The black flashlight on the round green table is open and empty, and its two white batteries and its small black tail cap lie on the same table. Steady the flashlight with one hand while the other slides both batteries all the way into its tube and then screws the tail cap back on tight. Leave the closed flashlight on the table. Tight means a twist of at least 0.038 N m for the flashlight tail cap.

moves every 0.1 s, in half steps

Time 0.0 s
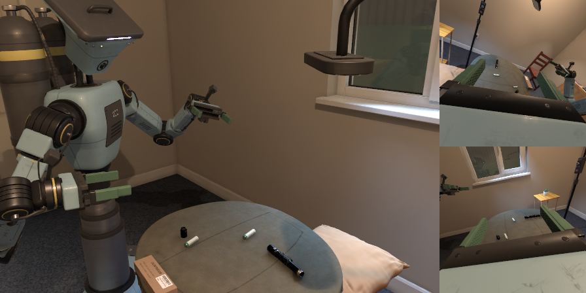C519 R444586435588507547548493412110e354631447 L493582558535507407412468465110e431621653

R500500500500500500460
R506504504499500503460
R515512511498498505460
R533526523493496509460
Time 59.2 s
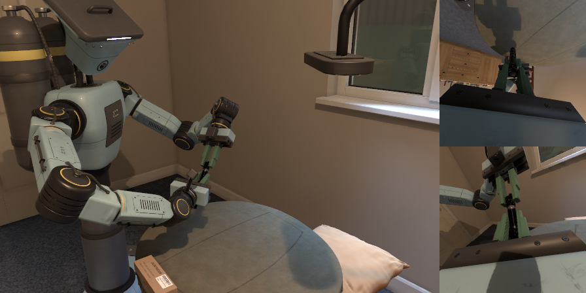C519 R485617513533494594594512468018e418584417 L486611517468572438580485441020e463609602

L500498500463586425500
L500500500462586423500
L500500500462584423500
L500500500460586423500
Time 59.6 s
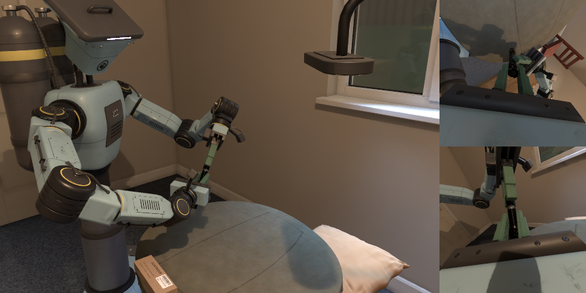C519 R485617513533494594594512468018e418584417 L486611517469572438510438422020e464608604

L500498500463586425500
L500498500463586425500e501498502
L500500500461586425500
L500500500461586425500
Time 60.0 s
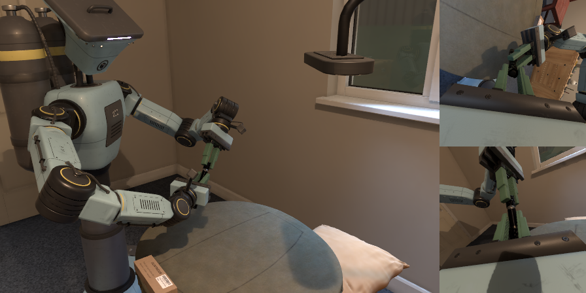C519 R485617513533494594594512468018e418584417 L486611517469572438433437461020e464607605

L500500500463586425500
L500500500462586423500
L500500500463586425500
L501500502463586425500e501498502
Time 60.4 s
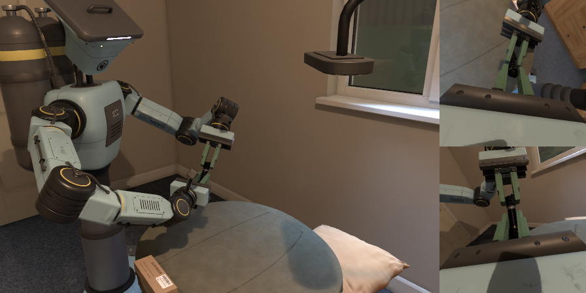C519 R485617513533494594594512468018e418584417 L486611517469572438406484529020e465606606

L501500502464586424500
L500500500464586422500
L500500500462586423500
L500500500462586423500
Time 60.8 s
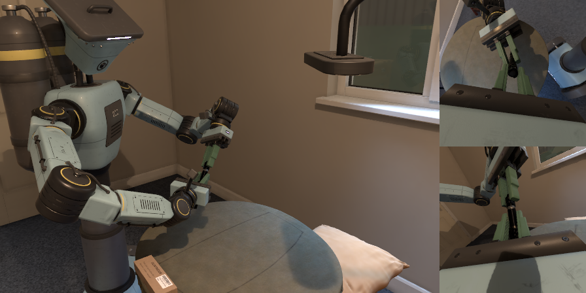C519 R485617513533494594594512468018e419584417 L486611517469572438449542575020e466605607

L500500500462586423500e500502500
L500498500463586425500
L500498500463586425500
L502498499464580428510
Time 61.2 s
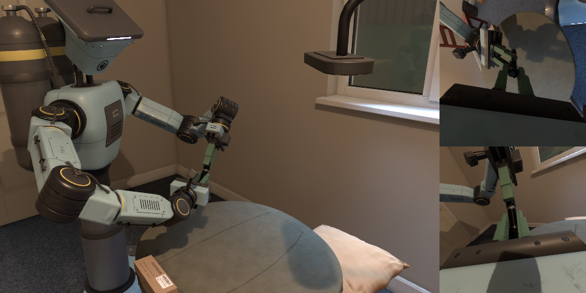C519 R485617513533494594594512468018e418584417 L486611517469572438531569566020e466605607

L500500500477550455500
L500500500491520484500
hold
L500500500502494506500
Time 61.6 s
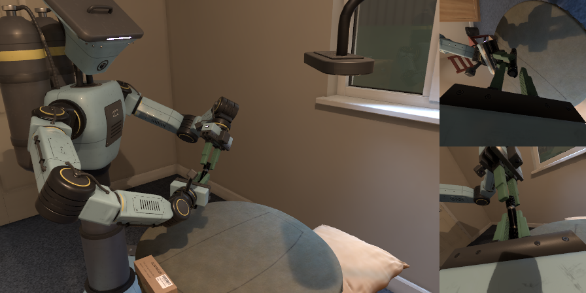C519 R485617513533494594594512467018e418584417 L486611517469572438557566548030e466604608

L500500500515464531500
L500500500529432560500
L500500500537416574500e496506495
L500500500537414575500
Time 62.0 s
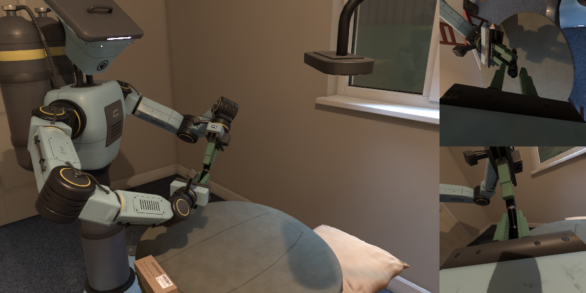C519 R485617513533494594594512468018e418584417 L486611517469572438507567574030e466605607

L499500498536414576500
L500500500536414576500
L500500500537414575500
L500500500537414575500e498506494
